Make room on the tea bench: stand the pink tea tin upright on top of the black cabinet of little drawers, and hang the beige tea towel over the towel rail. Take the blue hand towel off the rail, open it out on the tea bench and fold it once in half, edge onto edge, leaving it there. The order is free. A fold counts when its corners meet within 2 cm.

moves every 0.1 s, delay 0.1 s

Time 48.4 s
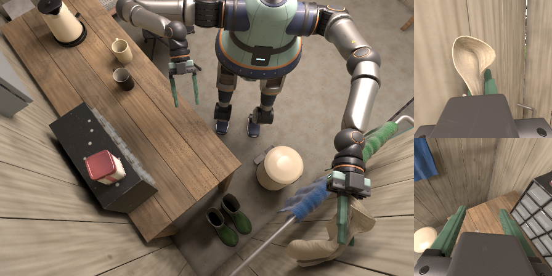C571 R482706350510559420401500488060e427693445 L570644242473487405404500528004e616665363

L494537495503501499500
L494541494504501499500
L494544494504502499500
L492544495504502499500
L491542496504502499500
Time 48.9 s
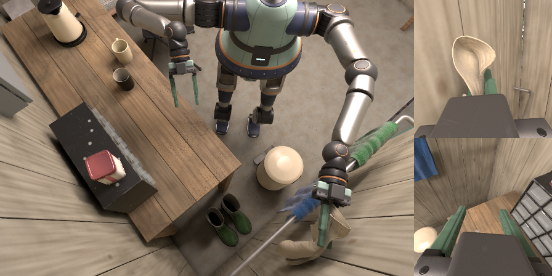C571 R482706350510559420401500488060e427693445 L567666239469494405405500531004e618674359

L489541497504502498500
L484539499504503498500
L479535502504504499500e492522495
L473532505504504499500
L468529508504505498500
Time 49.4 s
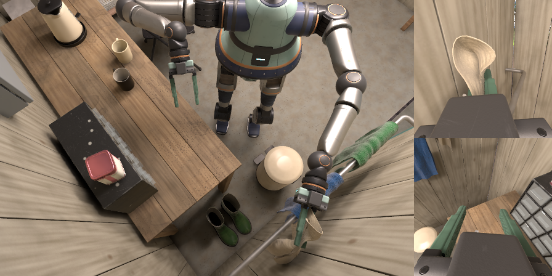C571 R482706350510559420401500488060e427693445 L558687238464503407407500536004e616686357

L465526510504505498500
L466527512505505498500
L468529513505504498500
L471531513506503497500
L477535511507502497500
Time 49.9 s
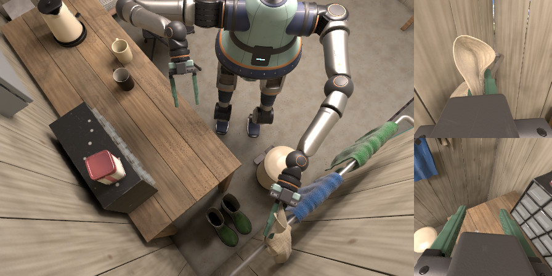C571 R482706350510559420401500488060e427693445 L540702245456512411410500544004e608690357

L484538510507502497500
L493541508508501497500
L500542506508501496500
L505540503507500496500
L509537501507499497500
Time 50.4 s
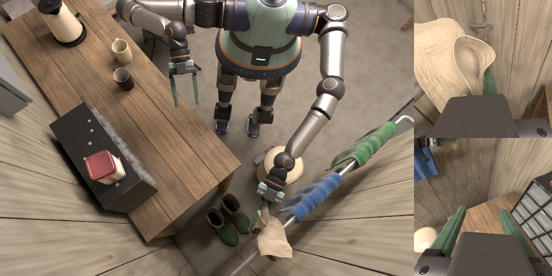C571 R482706350510559420401500488060e427693445 L535721249455525414412500547004e603694357

L509529500506499497500
L507519500504499498500e498506501
L504509500
hold
L500499500
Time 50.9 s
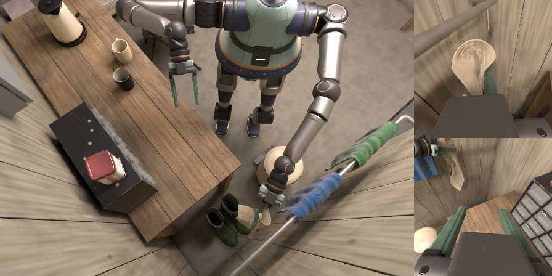C571 R482706350510559420401500488060e427693445 L539735248457534416411500545004e601698358

hold
hold
hold
hold
hold
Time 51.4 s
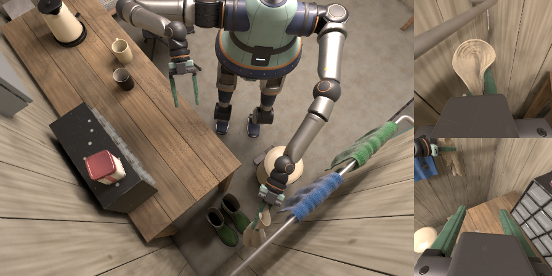C571 R482706350510559420401500488060e427693445 L538734249457534416411500545004e601698357

hold
hold
hold
hold
hold
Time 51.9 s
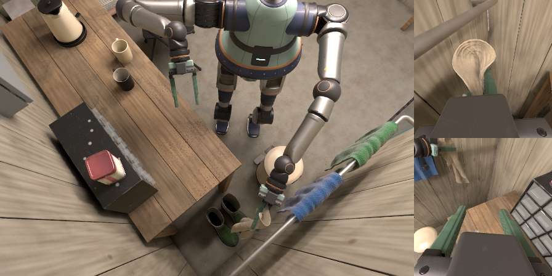C571 R482706350510559420401500488060e427693445 L538734249457534416411500545004e601698357

hold
hold
hold
hold
hold
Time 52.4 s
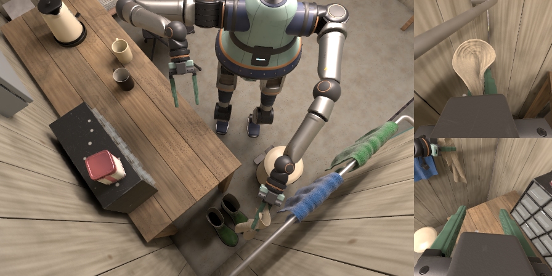C571 R482706350510559420401500488060e427693445 L538734249457534416411500545004e601698357

hold
hold
hold
hold
hold
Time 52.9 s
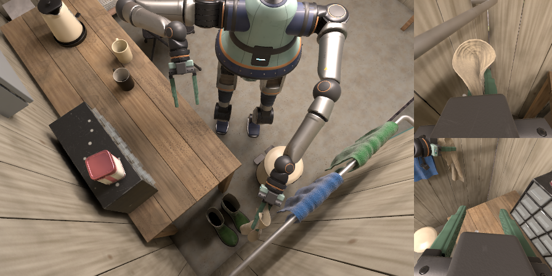C571 R482706350510559420401500488060e427693445 L538734249457534416411500545004e601698357

hold
hold
hold
hold
hold
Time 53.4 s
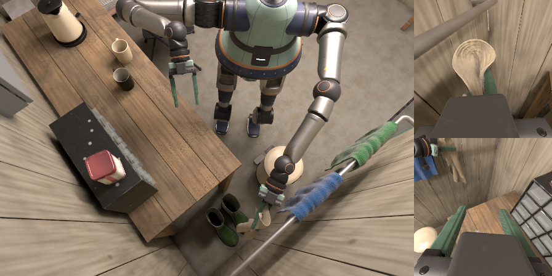C571 R482706350510559420401500488060e427693445 L538734249457534416411500545004e601698357

hold
hold
hold
hold
hold
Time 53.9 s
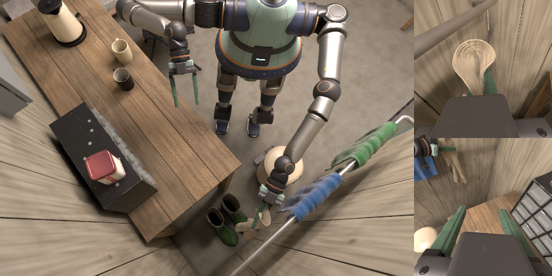C571 R482706350510559420401500488060e427693445 L538734249457534416411500545004e601698357

hold
hold
hold
hold
hold
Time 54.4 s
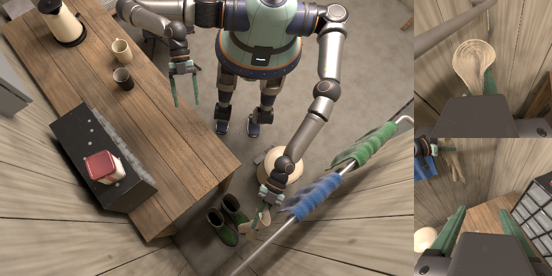C571 R482706350510559420401500488060e427693445 L538734249457534416411500545004e601698357

hold
hold
L501494500499500500500
L501486501498500500500
L503473502497500500500
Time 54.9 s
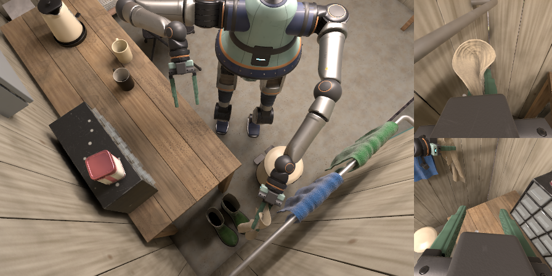C571 R482706350510559420401500488060e427693445 L539733249457533416411500545004e602697357

L504461503495499500500
L505450504493499500500
L505444505492499501500
L505442505492499501500
L505442504492499501500
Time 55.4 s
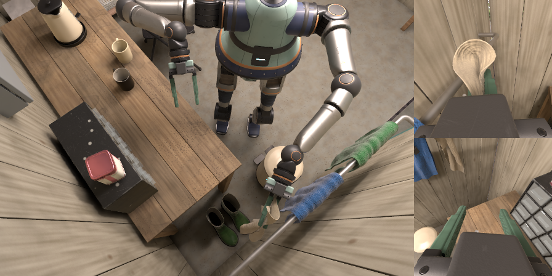C571 R482706350510559420401500488060e427693445 L541711251458525412410504544004e612687357

L505442504493499500500
L506443504493498500500
L505442505492498501500
L505443505492499501500
L506441505492499500500
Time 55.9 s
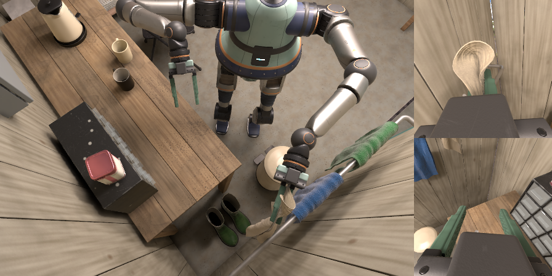C571 R482706350510559420401500488060e427693445 L544676254460510409409509540004e617674360

L507444504492498500500
L510447502491498500500
L516452498491497499500
L526462493492496498500
L534470489491495497500
